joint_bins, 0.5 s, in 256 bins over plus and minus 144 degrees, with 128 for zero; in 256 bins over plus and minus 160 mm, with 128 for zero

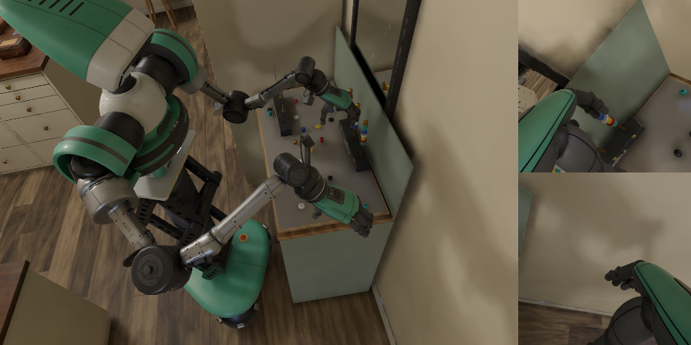R joints 70 41 -57 95 -131 83 -136, 579 -173 1158, 0 0 -100, 100 0 0, 96, tips 15 -12 123, 21 106 124, 4 106 125, -13 107 122, -28 104 102. L joints 28 12 -4 105 9 -95 9, 540 236 1075, 0 2 -100, -100 -4 0, 79, tips 15 1 124, 24 -91 125, 6 -94 125, -10 -40 66, -21 -39 60. Torso joints 394. Base. Camera 580 -575 1865, -25 57 -78, 96 23 -14

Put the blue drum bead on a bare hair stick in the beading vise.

128 128 128 128 128 128 128 255 128 128 128 128 128 128 128 128 128 128 128 128 128 128 128 116 131 133 133 126 133 131 100 128 113 128 128 140 128 128 142 128 128 128 128 128 128 128 128 128 128 128
